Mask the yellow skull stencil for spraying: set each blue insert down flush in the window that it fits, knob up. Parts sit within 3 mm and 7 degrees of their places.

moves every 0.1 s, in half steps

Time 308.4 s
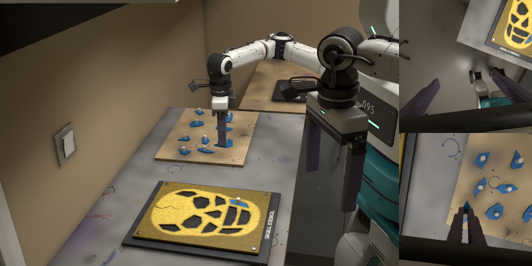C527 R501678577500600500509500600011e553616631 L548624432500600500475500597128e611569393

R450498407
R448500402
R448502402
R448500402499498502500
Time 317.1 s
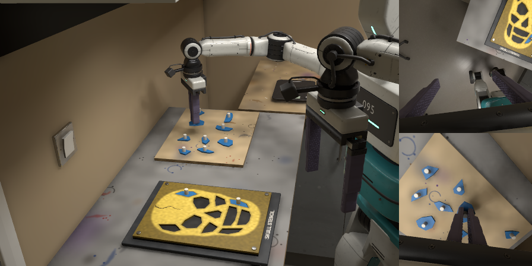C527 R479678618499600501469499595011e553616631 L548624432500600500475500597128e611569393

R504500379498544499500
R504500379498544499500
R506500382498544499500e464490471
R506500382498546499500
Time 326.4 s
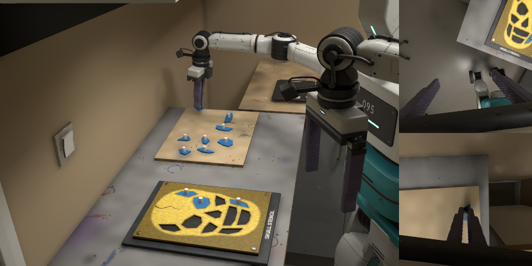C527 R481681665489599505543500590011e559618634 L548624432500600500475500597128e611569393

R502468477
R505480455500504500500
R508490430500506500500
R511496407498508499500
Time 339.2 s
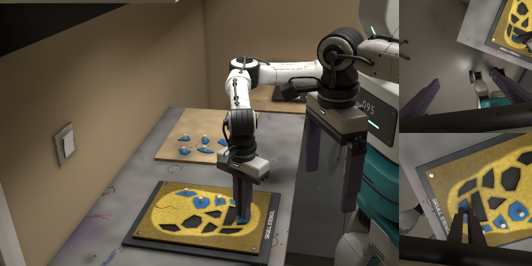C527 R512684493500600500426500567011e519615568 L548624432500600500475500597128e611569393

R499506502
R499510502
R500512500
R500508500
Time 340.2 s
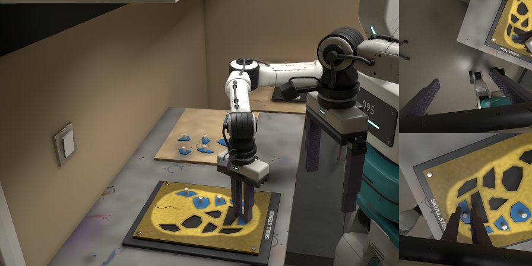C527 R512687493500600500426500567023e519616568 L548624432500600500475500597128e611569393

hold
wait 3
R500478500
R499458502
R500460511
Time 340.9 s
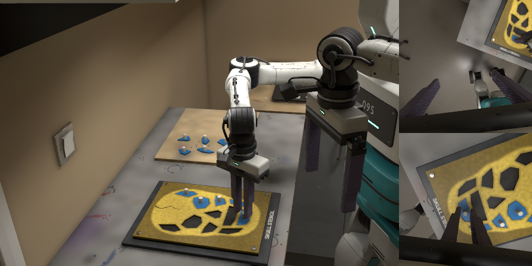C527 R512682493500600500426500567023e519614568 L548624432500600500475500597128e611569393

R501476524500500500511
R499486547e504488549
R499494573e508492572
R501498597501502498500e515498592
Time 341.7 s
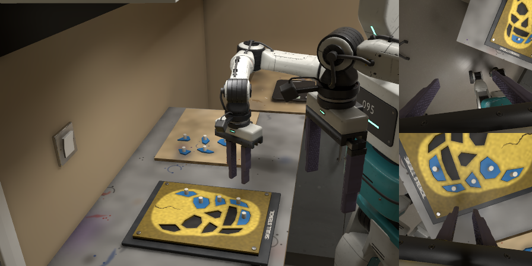C527 R512678529500600499426500568034e528613603 L548624432500600500475500597128e611569393

R499500622
R499500622501502498500
R499500624
R499502624503502499500
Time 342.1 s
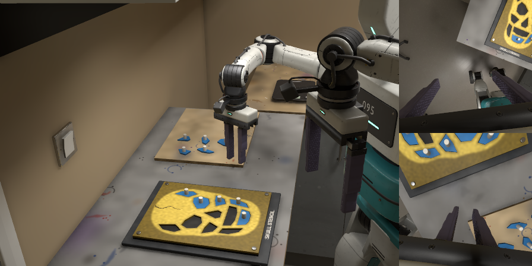C527 R511678556500600499427501569034e544615624 L548624432500600500475500597128e611570393

R499500622
R499500622
R499500622
R499500622502502501500
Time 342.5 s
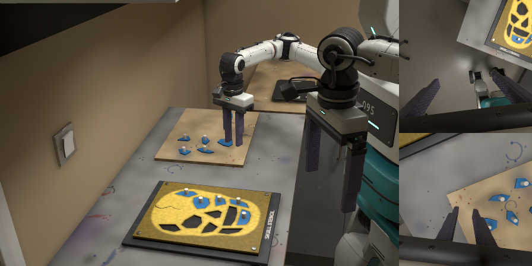C527 R511678582500600499428500569034e563618637 L548624432500600500475500597128e611570393

R499500622
R499500622503502499500
R497500623
R497500623502502501500
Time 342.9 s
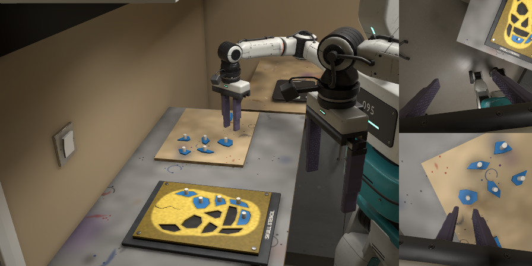C527 R511678609500600500429500570034e578620642 L548624432500600500475500597128e611570393

R499500622
R499500622
R498500620502502501500e518508503 Le500498500
R500502605
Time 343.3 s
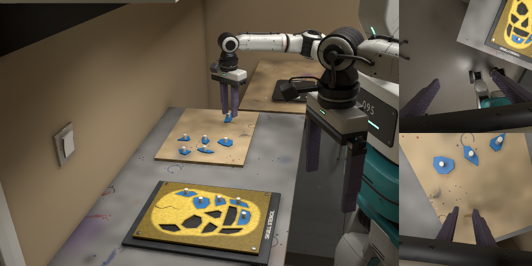C527 R511678636500600499430500571034e585620643 L548624432500600500475500597128e611570393

R499504584
R499512558
R498516533
R499518514
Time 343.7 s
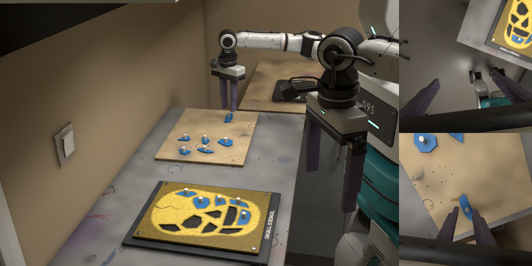C527 R511681649500600500430500571034e586620643 L548624432500600500475500597128e611569393

R499518502
R501512498
hold
hold
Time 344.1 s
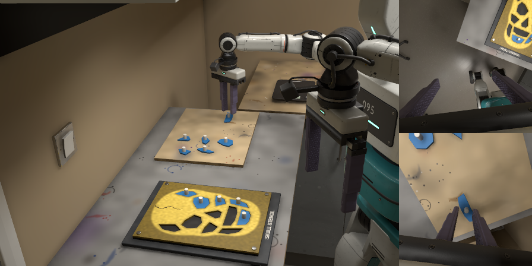C527 R511683650500600500430500571034e586620644 L548624432500600500475500597128e611569393

R496502500
R494506500
R494514498
R498520499
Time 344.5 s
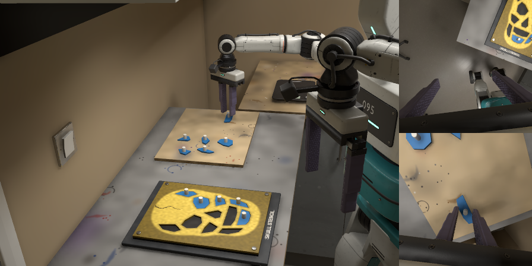C527 R510685650500600500430500571034e585620643 L548624432500600500475500597128e611569393

R500520500
R500514500
R500508500
hold
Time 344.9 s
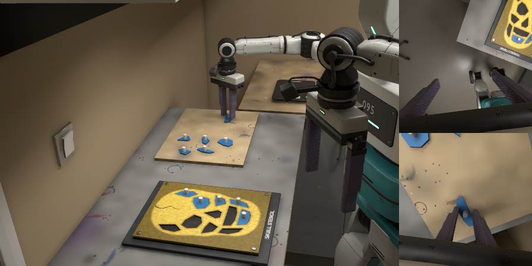C527 R510688650500600500430500571034e585620643 L548624432500600500475500597128e611569393

hold
R500500500498500499466
hold
hold
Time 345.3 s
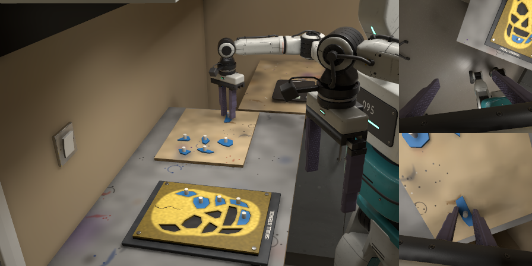C527 R510688650500600499430500571034e585620643 L548624432500600500475500597128e611569393

hold
hold
hold
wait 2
R500476500
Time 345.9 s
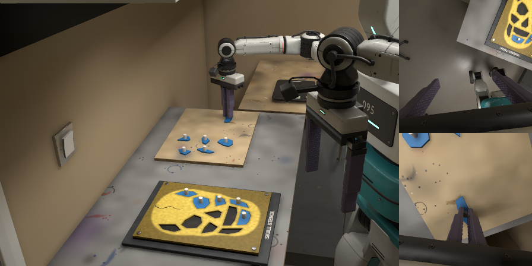C527 R510688650500600499430500571011e585620643 L548624432500600500475500597128e611569393

R500454500
R501454492
R501468477
R497480452
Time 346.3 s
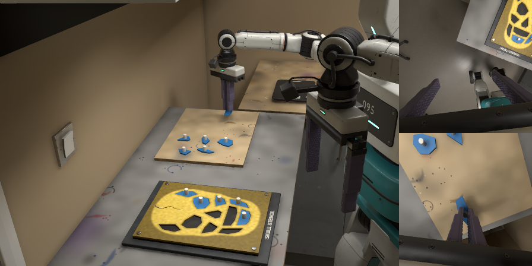C527 R510679647500600500430500571011e585620643 L548624432500600500475500597128e611569393

R495490429501502498500
R494496405
R493500386
R496500380
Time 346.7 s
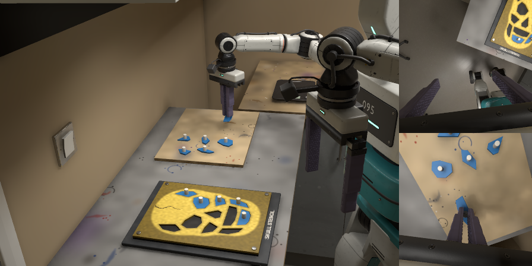C527 R509678631500600501431500572011e582620643 L548624432500600500475500597128e611569393

R496500378
R494500377497502501500
R494500379
R496500380
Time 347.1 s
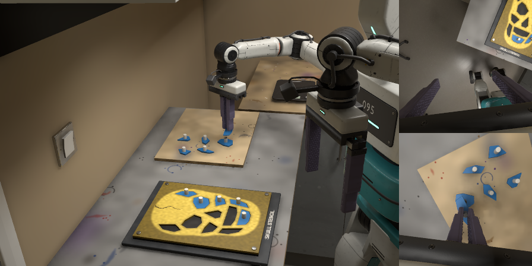C527 R508678601499600501431499573011e572619640 L548624432500600499475500597128e611569393

R496500380e428488470 Le498500499
R494500379498502499500e424486464
R494498379e420486453
R496502378e417488444
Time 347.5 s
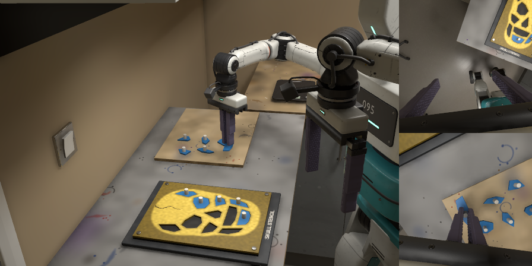C527 R507678575500600501432500573011e555617632 L548624432500600500475500597128e611569393

R494500379
R494500379498502499500
R494500379
R494500379e432486415
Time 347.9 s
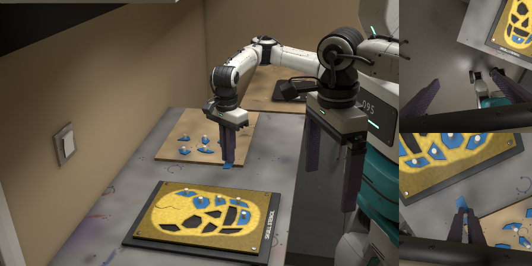C527 R505678549501600501433500574011e537615616 L548624432500600499475501597128e611569393

R496500380e439486409
R496498380499502502500
R494500379
R494500379
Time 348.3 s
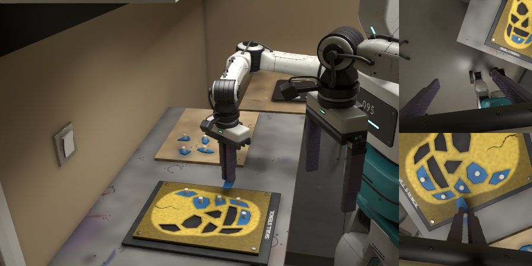C527 R504678522500600501433500575011e524613594 L548623432500600499475501597128e611570393

R495500382497500501500
R495502397
R496506417e490496423
R496512445
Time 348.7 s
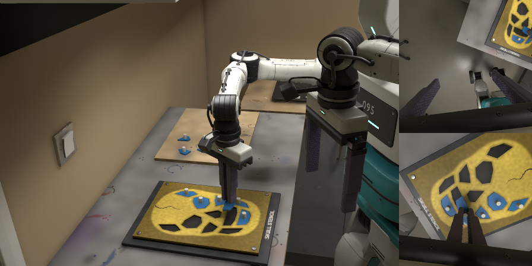C527 R504679500500600501433500575011e520612573 L548624432500600499475501597128e611569393

R497518469
R498526488
R499526497
R500516500
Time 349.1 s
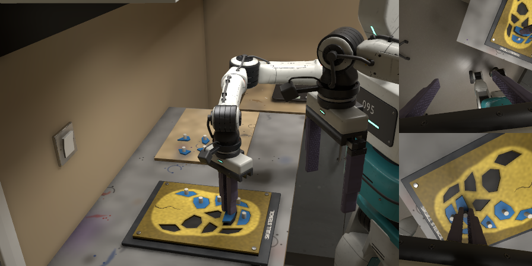C527 R503683496500600500433500575011e519615569 L548624432500600500475500597128e611569393

R500506500500502500500
hold
R500500500500500500500
hold
R502504501
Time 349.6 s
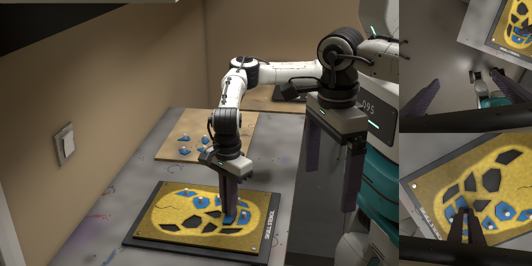C527 R503684496500600500434500575011e519615569 L548624432500600500475500597128e611569393

R502508501497498501500
R500510500
R500510500
R500508500
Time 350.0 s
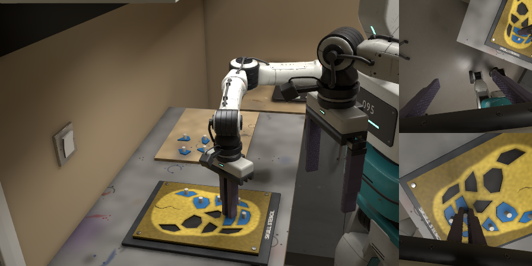C527 R503686496500600499433501574011e519616570 L548624432500600500475500597128e611569393

hold
hold
R500502500500500500513
hold
hold
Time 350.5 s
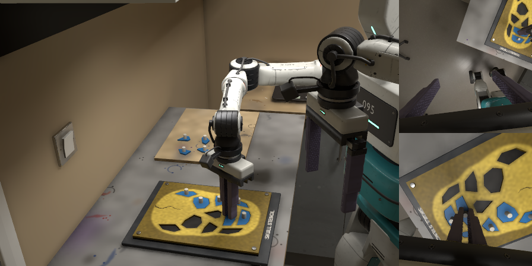C527 R503687496499600499433500574019e519616570 L548624432500600500475500597128e611569393

hold
hold
hold
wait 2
R500478500
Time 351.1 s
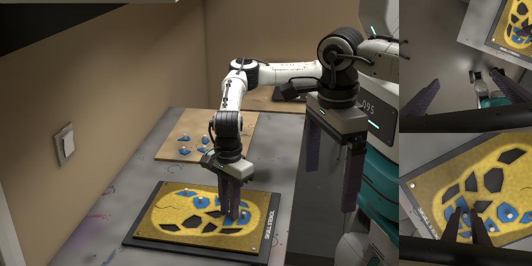C527 R503686496500600499433500574024e519616570 L548624432500600500475500597128e611569393

R499458502
R500460511
R501474524500498500511
R501486548500494500500
